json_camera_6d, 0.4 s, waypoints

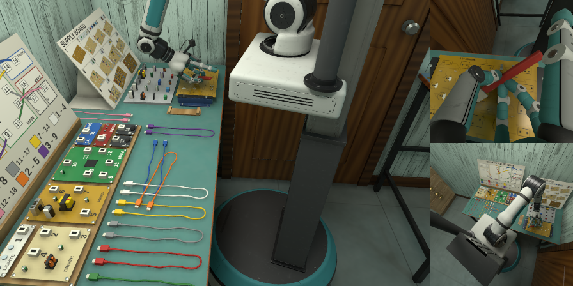R -57 -269 1301, 76 42 49, -47 88 -2, 9, tips 0 -12 146, 100 -32 140, 7 11 145, -5 11 145, -62 -19 146. Base. Camera 1461, 1 -78 -62
{"arm": {"position": [-0.057, -0.269, 1.301], "rotation": [0.439, 0.214, -0.872, -0.472, 0.881, -0.021], "gripper": 0.009, "thumb": [0.000, -0.012, 0.146], "index": [0.100, -0.032, 0.140], "middle": [0.007, 0.011, 0.145], "ring": [-0.005, 0.011, 0.145], "little": [-0.062, -0.019, 0.146]}, "base": [0.000, 0.000, 0.000]}

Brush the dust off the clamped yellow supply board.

{"arm": {"position": [-0.058, -0.264, 1.294], "rotation": [0.439, 0.207, -0.874, -0.470, 0.882, -0.026], "gripper": 0.016, "thumb": [0.000, 0.018, 0.121], "index": [0.099, -0.033, 0.140], "middle": [-0.006, -0.013, 0.127], "ring": [0.008, -0.013, 0.126], "little": [-0.060, -0.015, 0.146]}, "base": [0.000, 0.000, 0.000]}
